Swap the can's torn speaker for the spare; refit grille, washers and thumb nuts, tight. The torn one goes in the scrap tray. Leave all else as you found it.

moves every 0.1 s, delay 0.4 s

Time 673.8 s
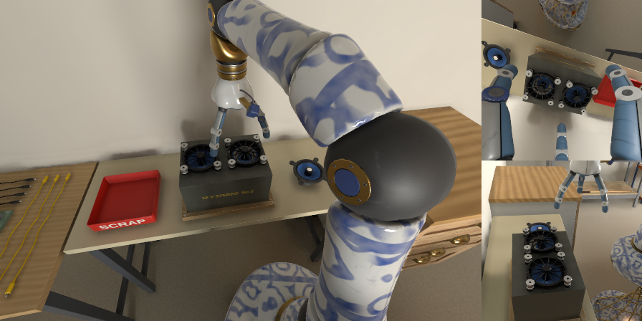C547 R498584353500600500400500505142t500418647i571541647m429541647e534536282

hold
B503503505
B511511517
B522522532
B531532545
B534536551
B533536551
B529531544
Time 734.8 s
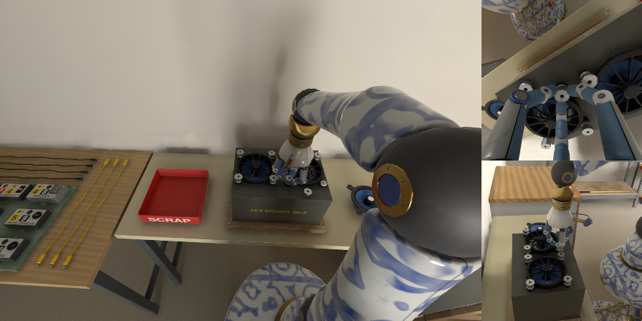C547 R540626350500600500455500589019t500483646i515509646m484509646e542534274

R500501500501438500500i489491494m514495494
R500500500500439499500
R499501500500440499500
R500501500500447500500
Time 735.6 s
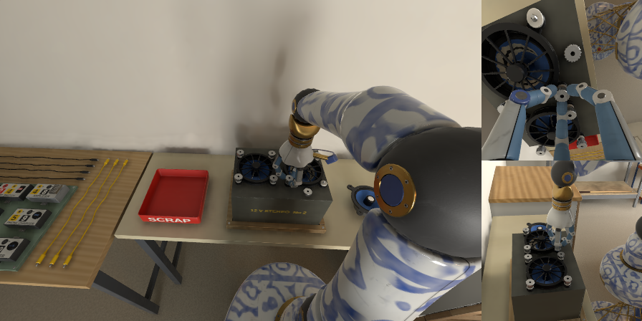C547 R540626350500600500429500430019t500483646i516508646m485509646e542534274

Rm513493494
Rt500508496i491494495m510495495
R500500500t500503499i497498499m503498499
R500499500500503500500t500499500i501500500m500501500
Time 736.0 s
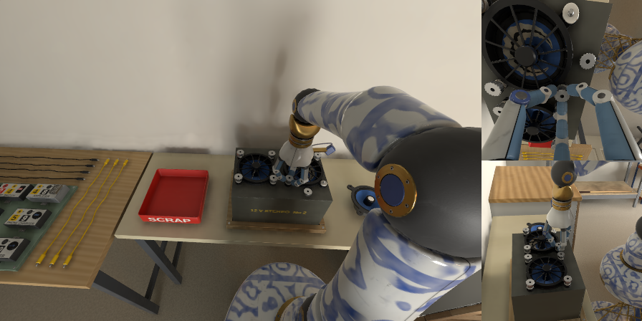C547 R540626350500600500454500411019t500483646i516508646m485509646e543534274

R500499500500510500500t500499500i501501500m499501500
R500499500500521500500t500498500i501501500m499501500
R500499500500538500500t500498500i502501500m498501500
R500499500500553500500t500498500m498501500
R500499500500560500500t500498500
R500500500500561501500t500498500i501501500
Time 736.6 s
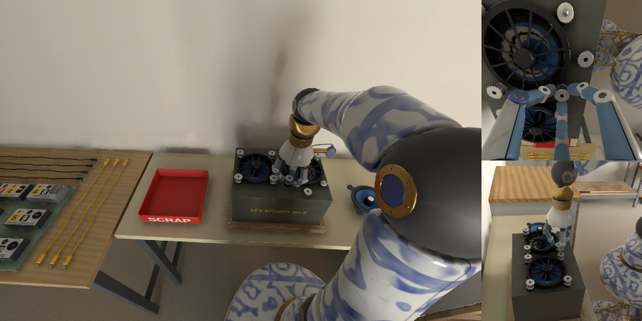C547 R540625350500600500445500416023t500481647i518509646m483510646e542534274

R500500500500561501500m499500500
R500500500499561500500m499500500
R500500500499562500500
R500500500500562500500
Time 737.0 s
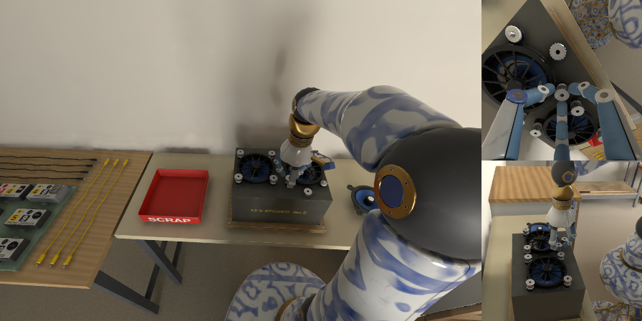C547 R540625350500600500403500477027t500478647i519510646m481511646e542534273

R500500500500561500500
R500500500500561501500
R500500500500562501500
R501499500500562500500
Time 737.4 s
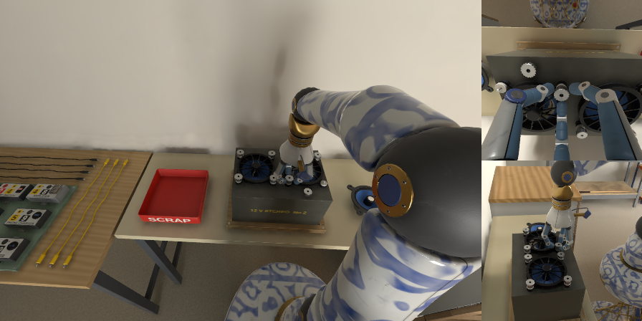C547 R540625350500600500421500562029t500477647i520511646m481511647e542534274

R501499500500562500500
R500500500500561500500
R500500499500561500500
R500500500500562500500
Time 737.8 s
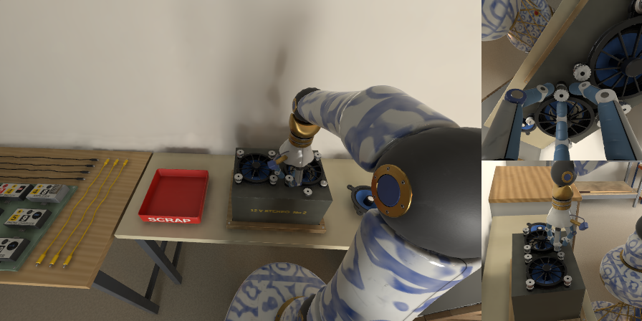C547 R540625350500600500499500600029t500477647i520511646m480511647e542534274

R500500500500562501500
R500500500500561501500
R500500500500561500500
R499500500500562500500
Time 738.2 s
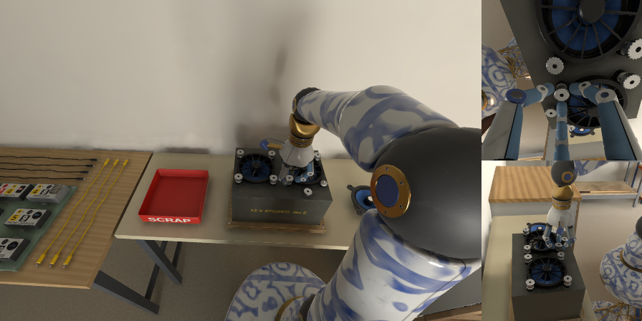C547 R540625350500600500570500572029t500477647i520511646m480511647e542534274

R500500500500562500500
R501499500500560500500
R500499500500553500500
R499500500500543500500
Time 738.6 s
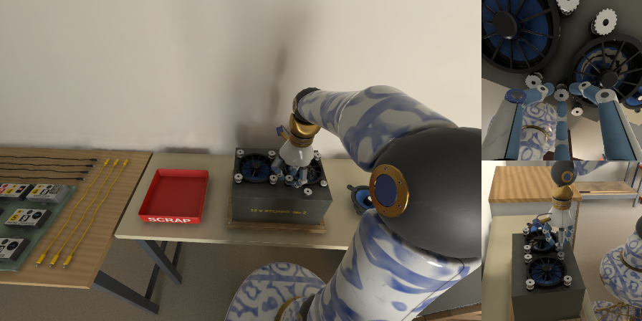C547 R540625350500600500598500479029t500477647i520511646m480511647e541534274

R500500500500525500500
R500500500500509500500
hold
hold
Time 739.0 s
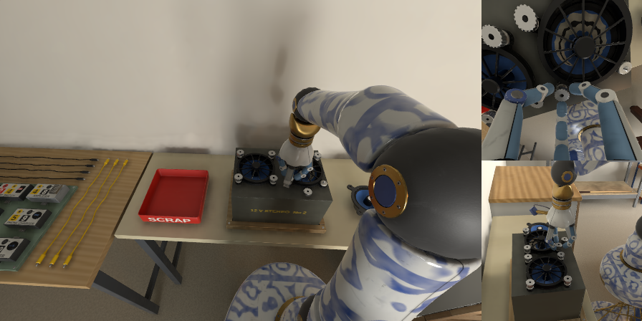C547 R540625350500600500551500414029t500477647i520511646m480511647e541534273

Rt500503500i498499500m502499500
R501501500t500506500i496498500m504497500
R500501500500499500500
R500501500t500506500i496498500m504497500
R500501500500499500500t500502499i499500499m501499499
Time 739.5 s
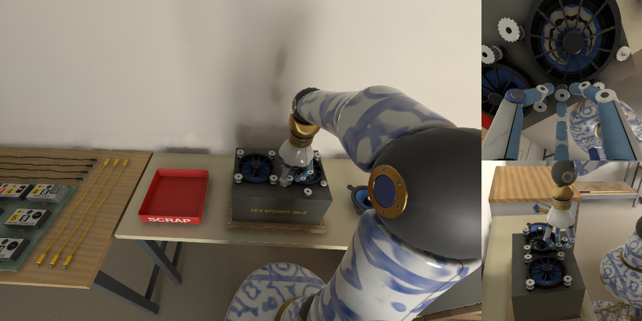C547 R540625350500600500538500408029t500477647i520511646m481511647e541534273

R500501499500497500500t500505497i494496497m506496497
R500501499500490500500t500509495i489493494m511494494
R500500500500481500500t500512495i486492493m514492493
R500500500500464500500t500512495
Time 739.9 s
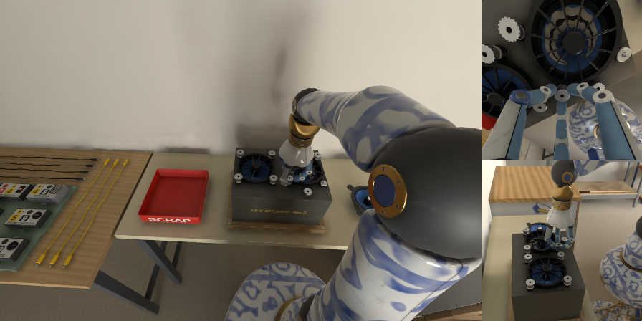C547 R540626350500600500539500408022t500482648i517510647m483510647e541534274

R500500500500448500500m514494493
R501500499500440500500i488491493
R500500500500439500500
R500500500500438500500
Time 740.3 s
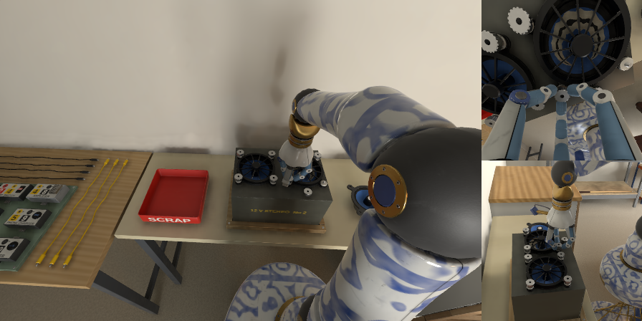C547 R540626350500600500557500418019t500483646i515510646m484508646e541534274

R501500500500438500500
R501500500500439500500
R501500500501439500500
R501500500501438500500
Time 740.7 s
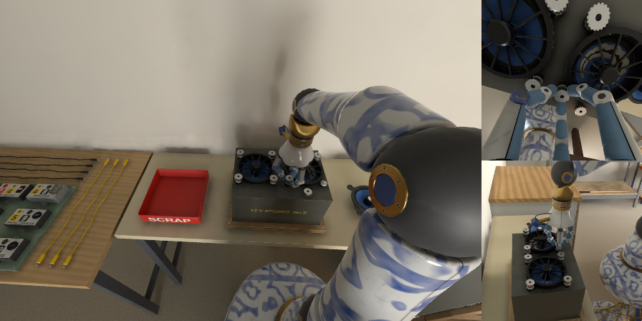C547 R540626350500600500600500490019t500483646i515510646m484509646e541534274

R500500500500438499500i489491494
R500500500500438499500
R500500501500439500500
R500500501500439500500
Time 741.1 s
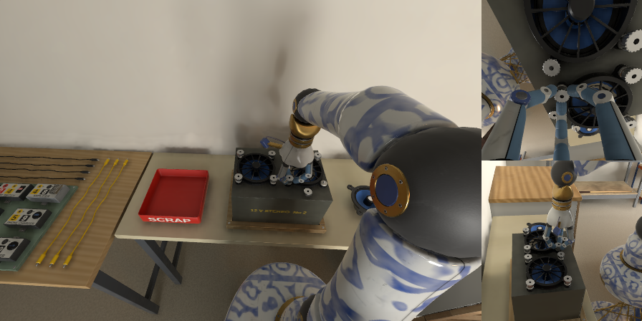C547 R540626350500600500570500572019t500483647i515510646m484509646e542534274

R500500501500438500500
R500500500500438500500
R500500500500439500500
R500500500501439500500
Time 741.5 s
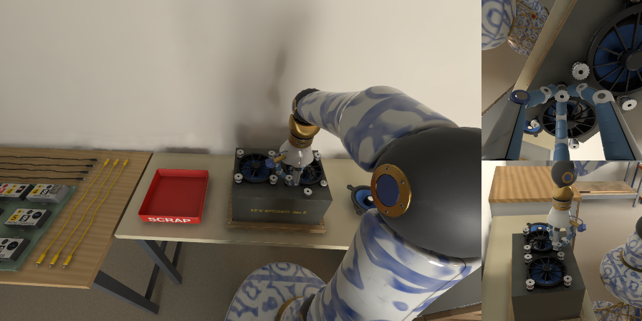C547 R540626350500600500498500600019t500483647i515509646m484509646e542534274

R500500500501438500500
R500500500500438500500
R500500500500438499500
R499500500500438499500i489490494m514495494
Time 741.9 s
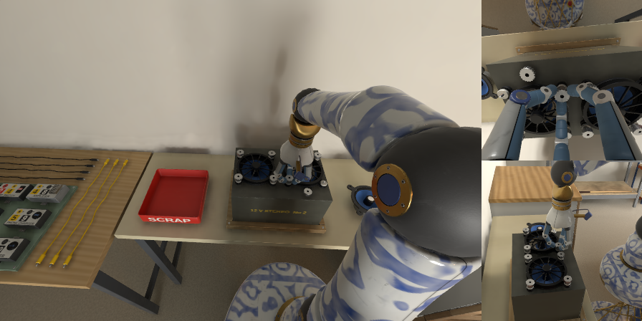C547 R540626350500600500415500552019t500483647i515509646m484509646e542534274

R499500500500440500500
R500501500500447500500
R500500500500457500500
R500500499500475500500
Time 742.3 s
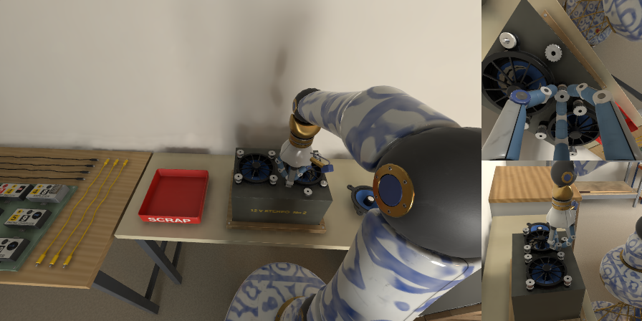C547 R540626350500600500406500465019t500483647i515509646m484509646e542534274

R500501499500491500500
hold
hold
R500500500t500506498i494495497m507497497
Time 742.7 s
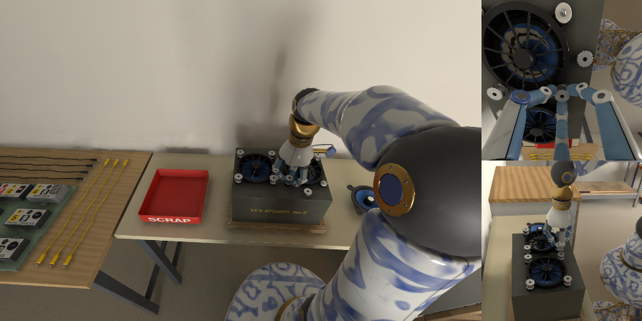C547 R540626350500600500451500413019t500483647i516509646m485509646e542534274

R500499500500503500500t500499500i499500500m501500500
R500499500500510500500i501500500m499500500
R500499500500520500500t500499500i501501500m499501500
R500499500500537500500t500499499i502501499m498501499
R500499500500551500500t500498499m498501499
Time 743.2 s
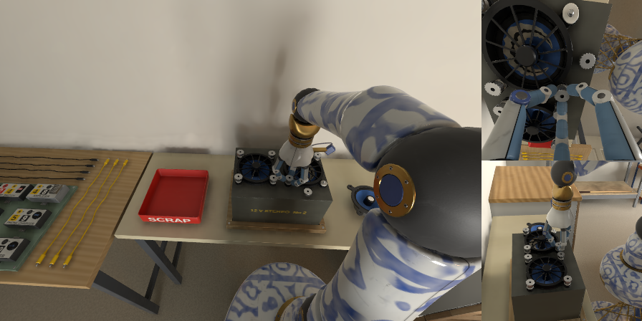C547 R540626350500600500454500411019t500483647i516509646m485509646e542534274

R500499500500558501500t500497500i502501500m498501500
R500500500500560501500t500498500i501501500
R500500500500560500500t500498500
R500500500500559500500
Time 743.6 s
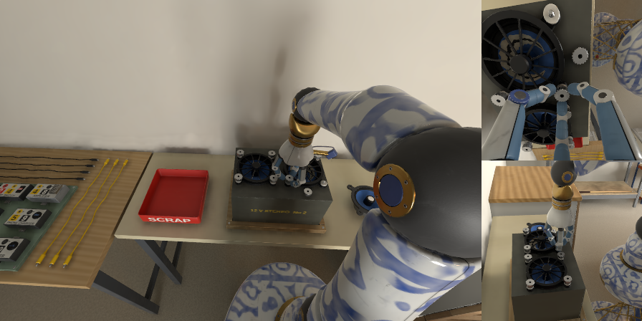C547 R540625350500600500429500429024t500481647i518510646m483510646e542534274

R500500500500559500500m499500500
R500500500500559501500
R500500500499560501500
R501499500499560500500
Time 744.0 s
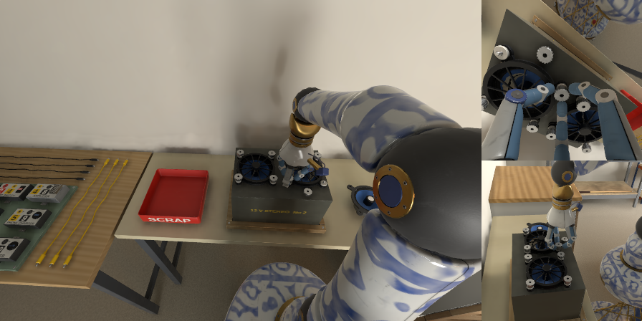C547 R540625350500600500400500496028t500478647i519511646m481511646e542534273

R500500500500559500500
R500500500500559500500
R500500500500559500500
R500500500500559500500
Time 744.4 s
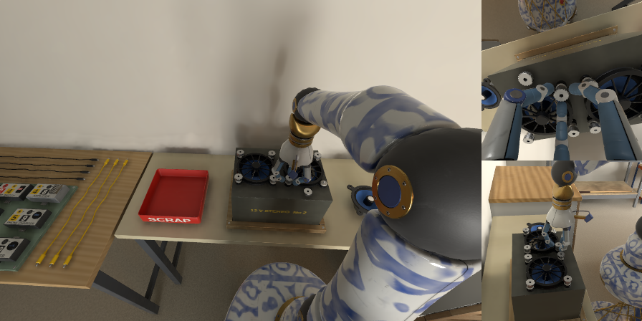C547 R540625350500600500441500581029t500477646i519511646m480511646e542534274

R500500499500560501500
R500499500500560501500
R500499500500559500500
R500500500500559500500
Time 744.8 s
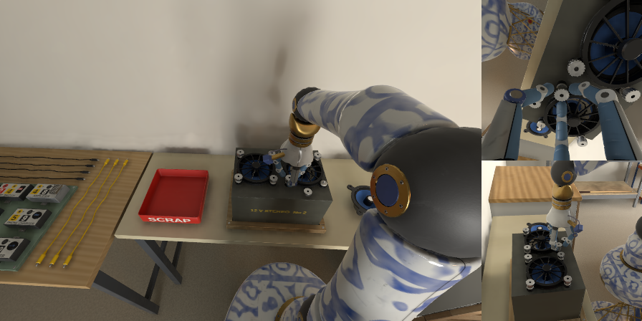C547 R540625350500600500523500597029t500477646i519511646m480511646e542534274

R500500500500559500500
R500500500500560500500
R500500500500560500500
R500500500500558500500
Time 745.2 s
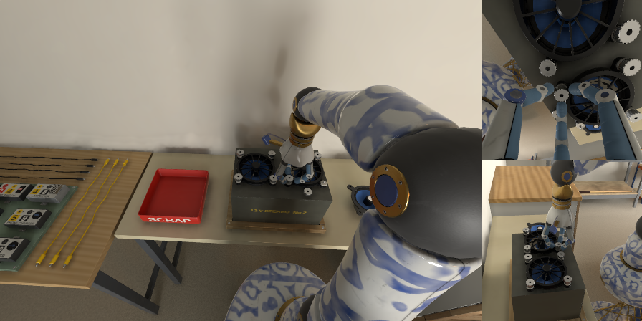C547 R540625350500600500584500555029t500477646i519511646m480511646e541534274

R500500500500552500500
R500500500500542500500
R500499500500525500500
hold
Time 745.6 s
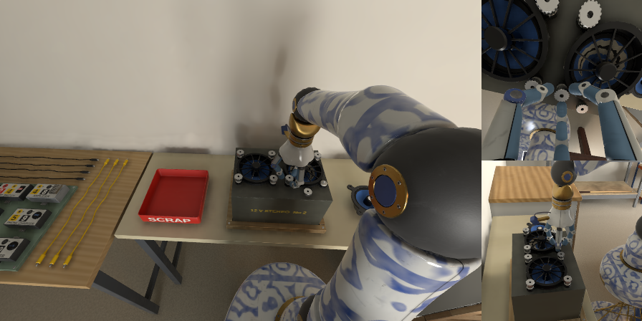C547 R540625350500600500596500472029t500477646i519511646m480511646e541534273

R500500500
hold
Rt500502500i499500500m502499500
Rt500505500i497498500m504498500
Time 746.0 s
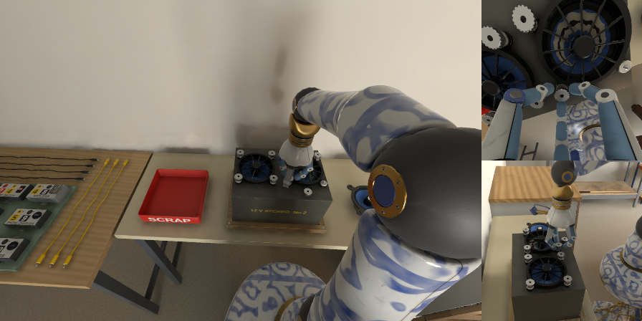C547 R540625350500600500554500416029t500477646i519511646m480511646e541534274

hold
R500501500t500505500i497498500m504498500
R500501500500499500500t500499500i497498500m500500501
R500501500500498500500t500502499i498499499m503498499
R500501500500497500500t500506497i493496497m508495496
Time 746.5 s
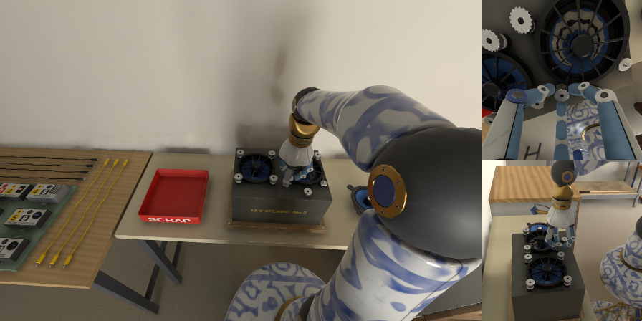C547 R540625350500600500554500416024t500480646i518510646m482510646e541534274

R500501500500491500500t500508497i491495496m510494495
R500500500500481500500
R500500500500464500500
R500500500500450500500i493495496
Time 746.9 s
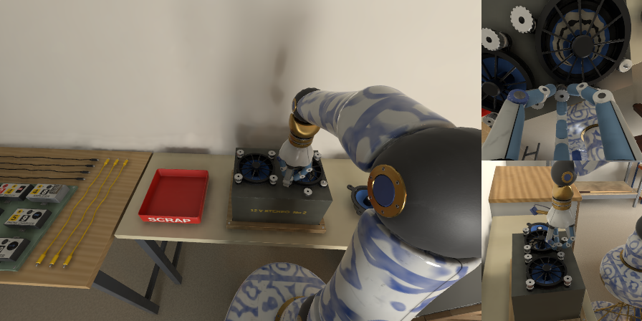C547 R540625350500600500555500417022t500481646i516509646m483510647e541534274

R500500500500443500500t500507497i493494496m510496495
R500500500500440500500t500508496i491493495m512495494
R500500500500440500500t500509496i490492494m513494493
R500500500500440500500t500510496m514494493
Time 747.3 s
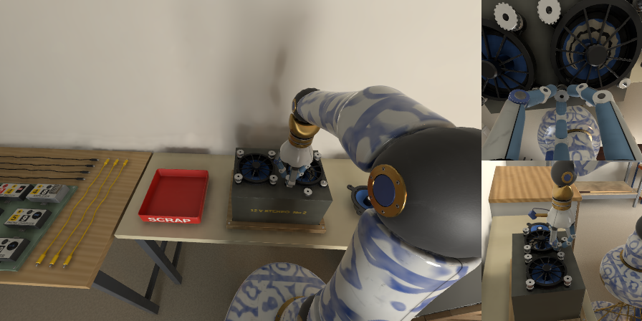C547 R540626350500600500582500443020t500482646i515509646m484508646e541534274

R501500500500441500500
R500500500500441500500
R500500500500440500500
R500500500500440500500
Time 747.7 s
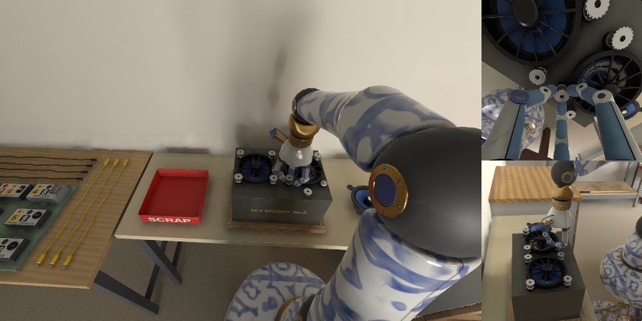C547 R540626350500600500597500526019t500483646i515509646m484509646e541534274

R500500500500441500500
R500500500500441500500
R500500500500440500500
R500500500501440500500
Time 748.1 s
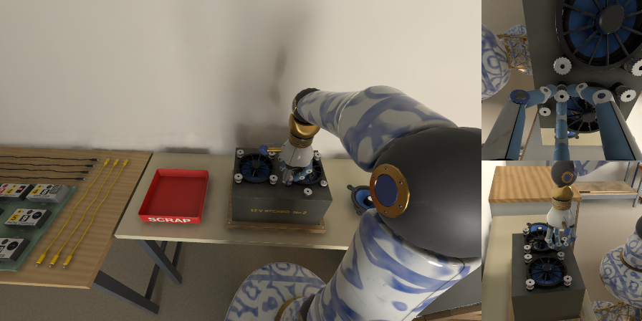C547 R540626350500600500543500590019t500483646i515509646m484509646e541534274

R500500500501440500500
R500500500500440499500
R500500500500441499500
R500500500500441500500
